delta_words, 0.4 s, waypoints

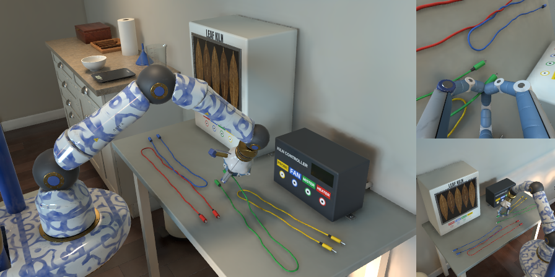R 37 709 1117, -30 80 52, 56 -29 77, 1, tips 0 -9 132, 5 3 130, -9 6 133. Base. Camera 758, -2 46 89, 100 5 0

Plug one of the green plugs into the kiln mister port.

R left 22 up 33 away 52 cw 19 close 1t500507495i494496495m509493492 B500500500
